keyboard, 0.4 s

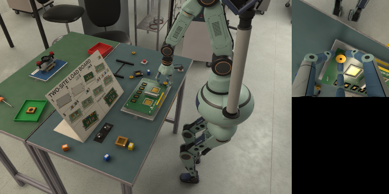R 128 938 1129, 0 100 0, -45 0 -89, 33, tips 0 -24 146, 21 12 146, -21 13 146. Base. Camera 987, 0 68 73, 100 -1 0

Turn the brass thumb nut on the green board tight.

> q50 x1 thumb 0 2 0 index -2 -1 0 middle 1 -1 0
